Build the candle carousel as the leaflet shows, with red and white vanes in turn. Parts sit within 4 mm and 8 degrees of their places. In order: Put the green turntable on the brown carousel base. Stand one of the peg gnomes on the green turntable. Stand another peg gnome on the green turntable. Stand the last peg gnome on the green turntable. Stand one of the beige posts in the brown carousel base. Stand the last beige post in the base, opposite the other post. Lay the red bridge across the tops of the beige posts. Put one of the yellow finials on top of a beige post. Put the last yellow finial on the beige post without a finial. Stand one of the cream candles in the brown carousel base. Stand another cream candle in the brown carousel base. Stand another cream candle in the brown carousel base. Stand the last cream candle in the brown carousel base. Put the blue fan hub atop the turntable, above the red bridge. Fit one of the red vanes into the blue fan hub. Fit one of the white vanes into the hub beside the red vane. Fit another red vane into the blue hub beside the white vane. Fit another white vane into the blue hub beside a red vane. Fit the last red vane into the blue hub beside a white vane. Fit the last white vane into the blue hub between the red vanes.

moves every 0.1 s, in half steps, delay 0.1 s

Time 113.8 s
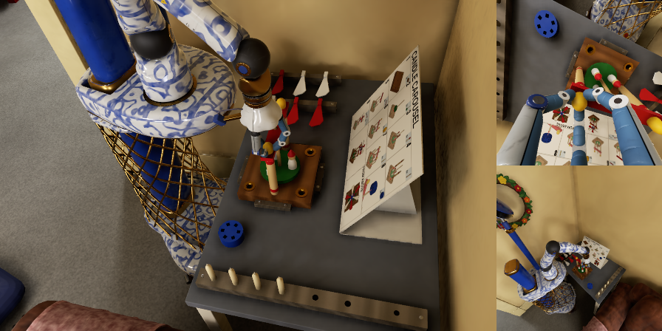C549 R490682415502600500538499592018t500485646i514508646m483510646e431571445

R500500500
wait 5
Rt500508497i488493494m512493494
Rt500503499i496498498m504498498
Rt500499500i501500500m499500500
Ri501501500m499501500
Rt500498500i501501500m499501500
Rt500498500i502501500m498501500
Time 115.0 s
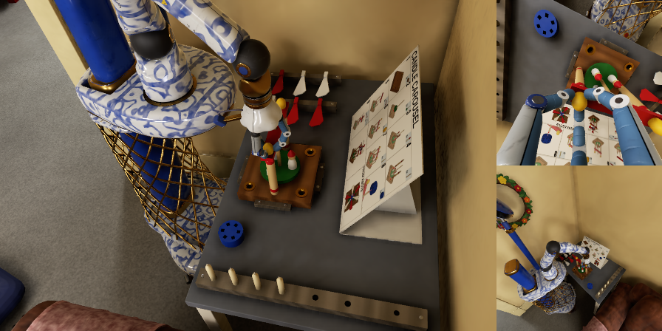C549 R490682415502600500539499592021t500483646i515509647m481511646e431571445

Rt500493500i507504500m495503500
R500496500t500488500i511506500m492504500
R500476500t500490500i511507500m495503500
R500454498t500495500i506504500m498501500
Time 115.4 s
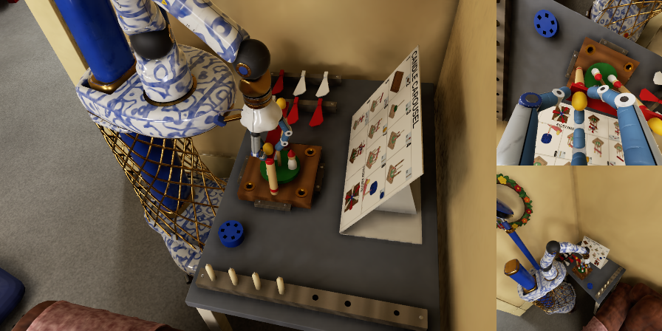C549 R490682415502600501539499592037t500474646i522513646m476514646e431571445

R497452488i501501500m501500500
R494466473
R487486443i498499500
R479504416
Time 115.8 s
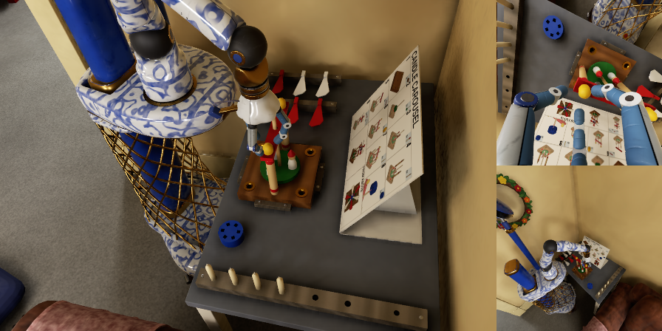C549 R489673411502600500538499592041t500472646i525515646m476514646e429569448

R474520401
R475530395500498500500
R477534396498492502500
R479536396498486502500
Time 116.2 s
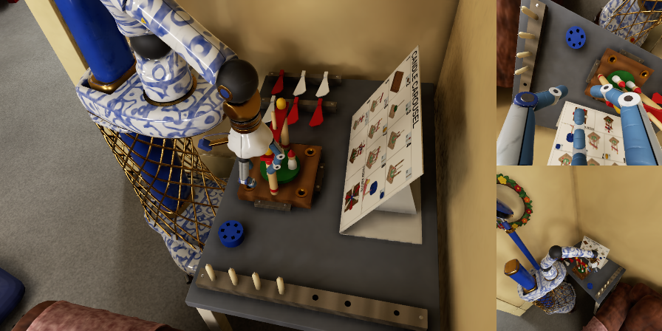C549 R484678390501600501537498593040t500472646i524514646m476514646e427576437

R483540396498482502500
R487546398498482502500
R488552403
R488556405
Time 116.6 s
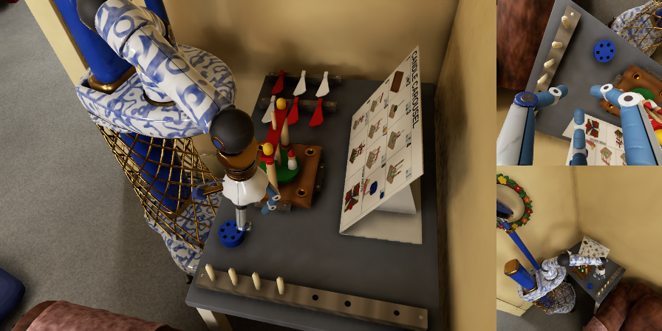C549 R481686369500600501526499596040t500472646i524514646m476514646e428589423

R488560411
R490560425496498500500
R494556451
R498546478
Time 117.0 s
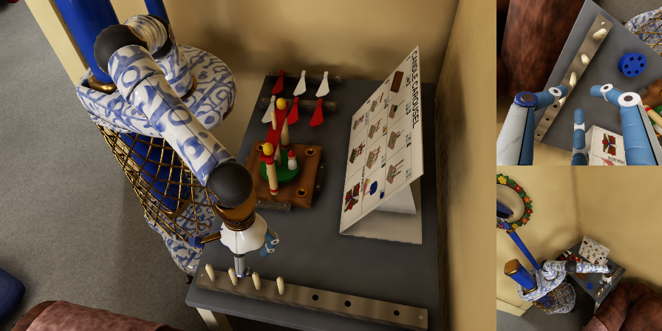C549 R478699352500600501525499597040t500472646i524514646m476514646e431605412

R501526494
hold
hold
hold
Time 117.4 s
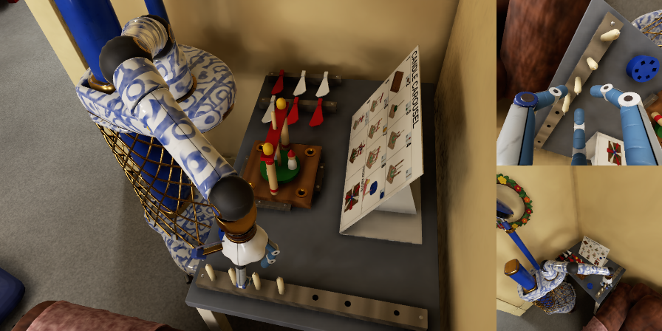C549 R478703350500600500525500597040t500472646i524514646m476514646e432610410

R500500500
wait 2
R502522498t500505500i496498500m503498500
R504542496502502500500
R504550496t500505500i496498500m503498500
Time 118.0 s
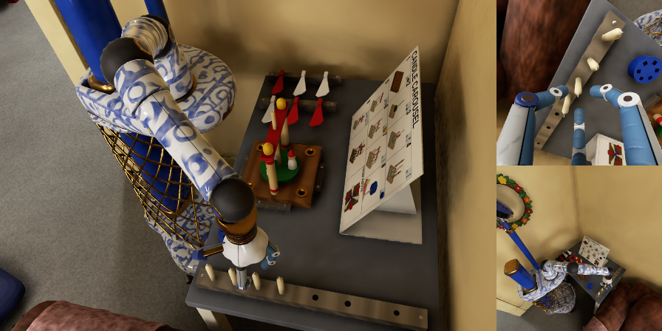C549 R478706350500600500525500597037t500474646i523513646m477514646e432611410

R502544498t500505500i496497500m503498500e499530490
R500526500t500505500i496497500m503498500
Rt500505500i496497500m503498500
R500500500t500505500i496498500m503498500
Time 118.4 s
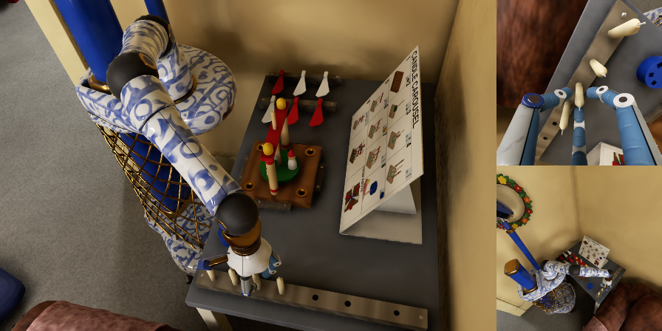C549 R479714349500600501526499597026t500480646i518510646m480511646e433617407

Rt500505500i496498500m503498500
Rt500505500i496498500m504498500
Rt500505500i496498500
Rt500505500i496497500m504498500
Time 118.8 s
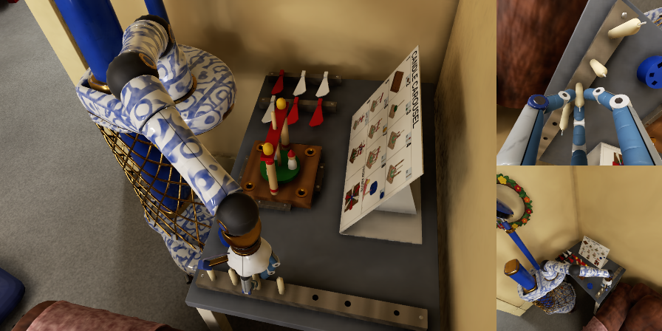C549 R479714350500600501526499597016t500486647i514508647m484509646e433617407

R500498500t500505500i496497500m504498500
R500490500t500505500i496497500m504498500
R500478500t500503498i496498497m503498498
R500468500t500507495i490495493m509494494
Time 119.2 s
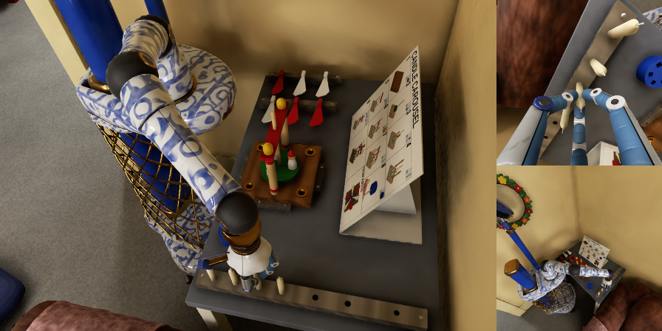C549 R479712349500600500526500597011t500490648i512507648m486509647e433617407

R500464500t500511493i485492490m514491491
R500476500
Rm514492492
R500498500
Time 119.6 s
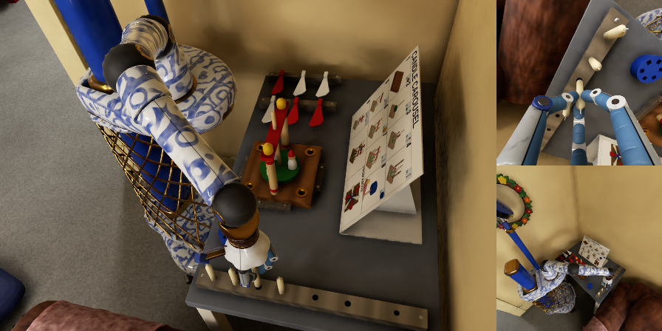C549 R479707350500600500526500597008t500491646i510506646m487507646e432613409

hold
R497498506
R494498528500498500500
R487494553500496500500
R483490579500492498500
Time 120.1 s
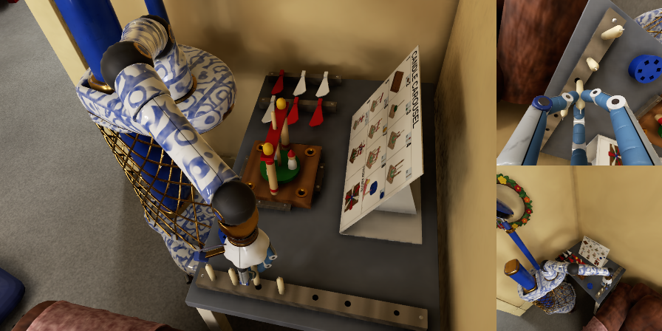C549 R478707352500600501526499597008t500491646i510506646m487507646e431611409

R478488596500490498500
R477488606502488498500
R479488607502486498500
R479488605502486498500
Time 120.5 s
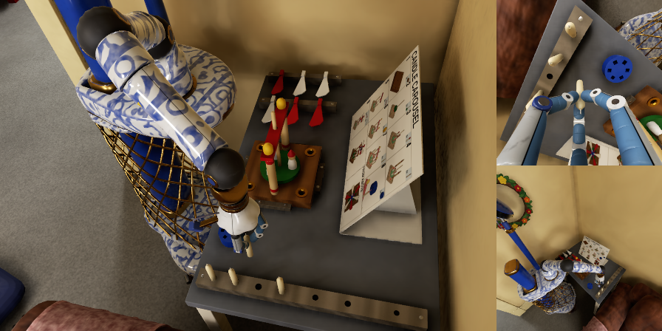C549 R474705371501600500519500598008t500491646i510506646m487507646e425596417

R479488605502488498500
R483490609504488498500
R487492609504486500500
R495496608504486500500
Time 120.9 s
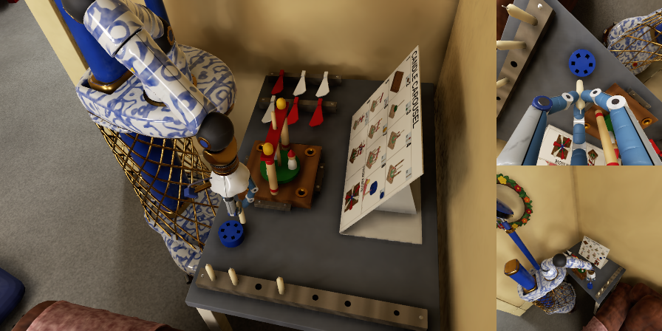C549 R470702393502600500510500599008t500491646i510506646m487507646e421583427

R505500607502488498500
R517502606502490498500
R527502607
R531500603
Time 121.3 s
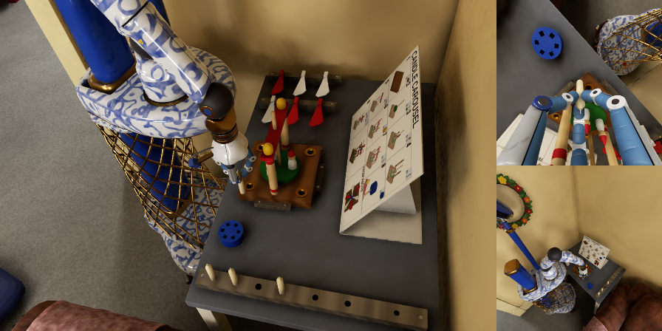C549 R470702415503600501501499600008t500491646i510506646m487507646e424575437

R533498603
R533498603
R533498603i487494493m515493492
R530502597
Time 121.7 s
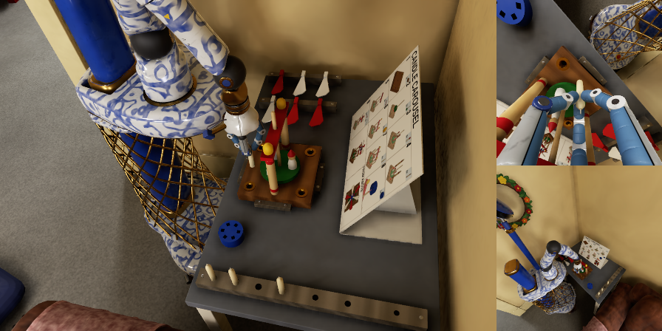C549 R477702437503600501501499600008t500491646i510506646m487507646e433571446

R525506584
R519514558
R511518531
R503514510
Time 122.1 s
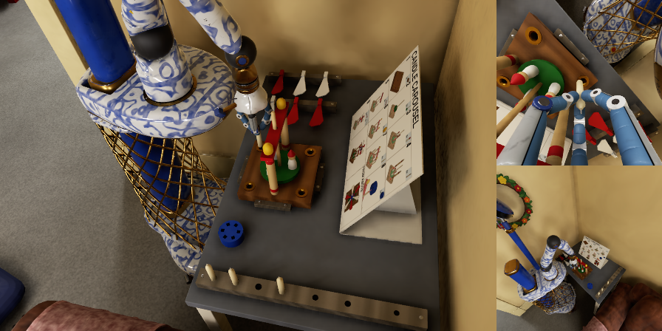C549 R482704454502600501501499600008t500491646i510506646m487508646e442569452

hold
hold
hold
R502500500500498500500
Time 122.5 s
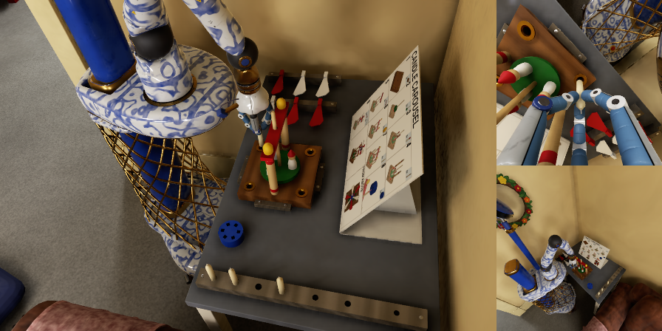C549 R483705456503600502501498600008t500491646i510506646m487508646e444570452

hold
hold
hold
R498506502
R496512502
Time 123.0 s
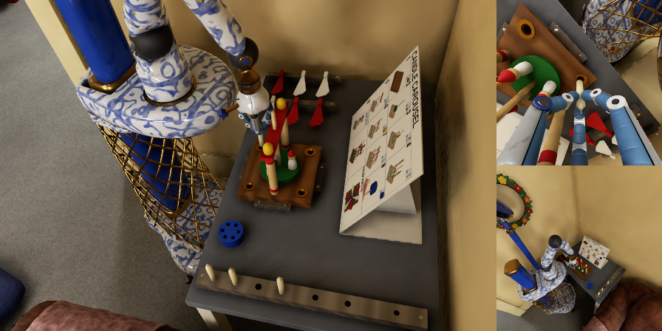C549 R483705456503600502500498600008t500491646i510506646m487508646e444570452

R498514502
R498512500
R500510500
R500510500
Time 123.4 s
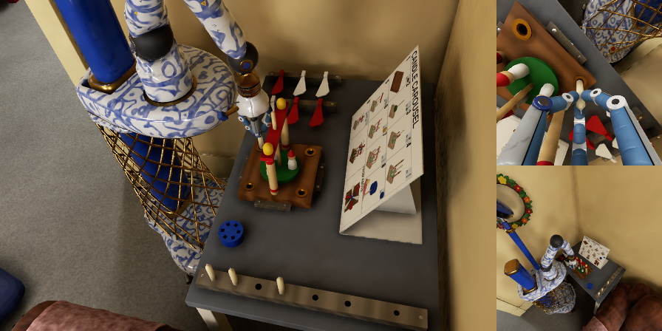C549 R482708456502600502500498600008t500491646i510506646m487508646e447572451

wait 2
Rt500509495i486494492m515492491
hold
R500502500
R500510500
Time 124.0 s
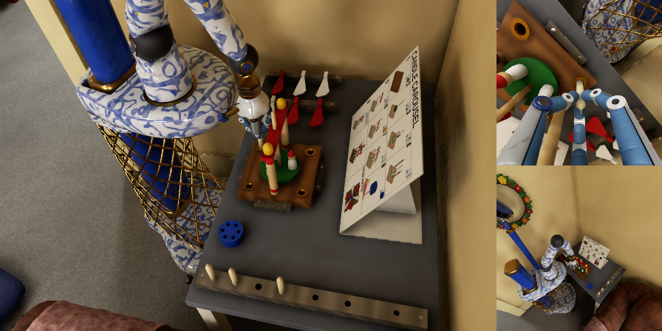C549 R482709456503600502500498600008t500491646i510506646m487508646e448572451

R500518500
R500522500
R500524500
R500518500
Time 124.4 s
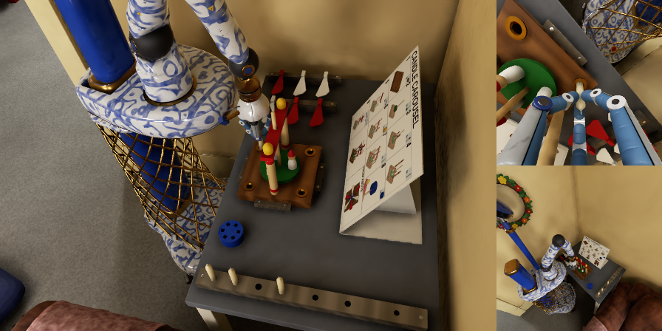C549 R482712456503600502500498600008t500491645i510506646m487508645e451573451

hold
Ri487492492m513492493
hold
R500500500
hold
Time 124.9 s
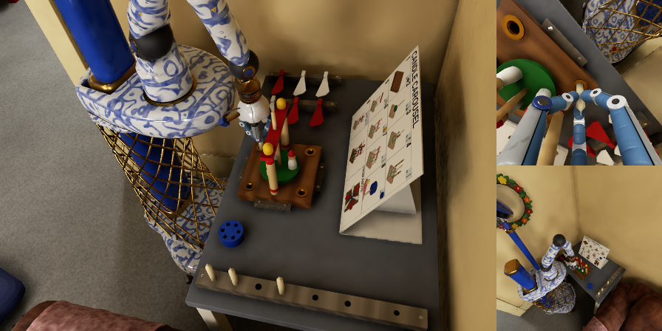C549 R482713456503600502500498600008t500491645i510505645m487507645e453574451

hold
hold
R500500500
hold
hold
hold
R500500500
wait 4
R500504500t500506497i492496496m508496496
R500508500t500501500i499500500m501500500
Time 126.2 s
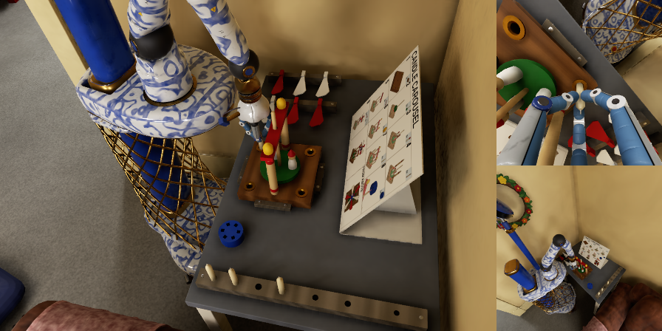C549 R482713456503600502500498600008t500491645i510505645m487507645e453574451

Rt500499500i501500500m499500500
Rt500498500i501501500m499501500
Rt500498500i502501500m499501500
Rt500497500i502502500m498501500
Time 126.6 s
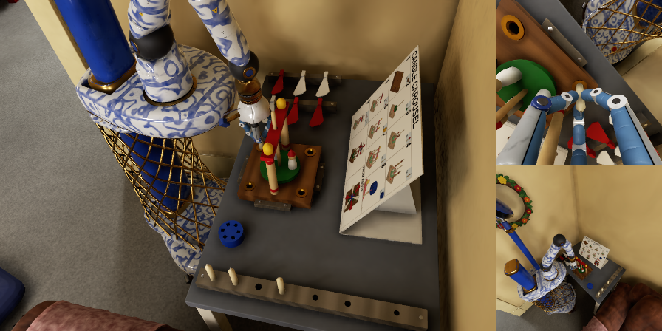C549 R482714456503600502500498600011t500489646i512506646m485508646e454575451

Rt500489500i508505500m492505500
R500496498t500485501i511507501m489507501
R500476500t500487501m491505501
R500452498m496502501
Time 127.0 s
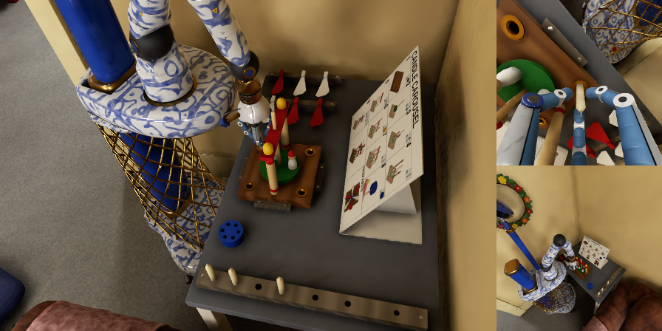C549 R482713456503600502500498600032t500477646i520511646m477513646e453575451

R495438494t500497500m501500500
R487438485500504500500m501500500
R473448462500516500500i501501500
R461462440502532500500
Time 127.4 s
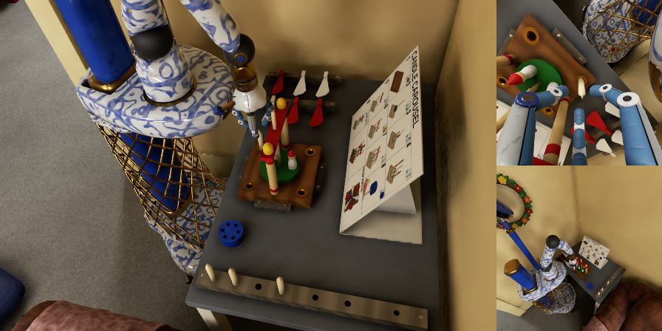C549 R481701454503600501502499600039t500472647i524513647m476514647e440568453

R454478430502548500500
R452488428500558502500
R454496428500562502500
R456500424500564502500
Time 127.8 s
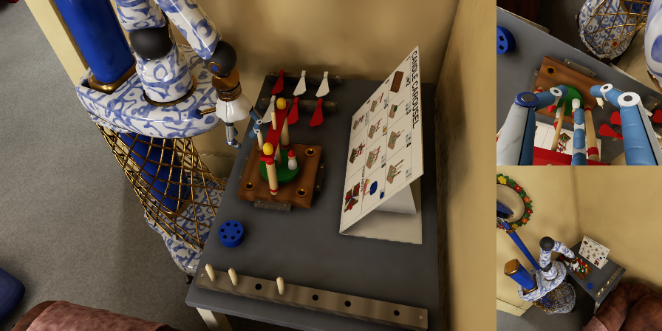C549 R471697439503600501537498593040t500472647i524514647m476514647e429566456

R458502422498564502500
R465502421498564502500
R475502420498564502500
R487500417500564502500
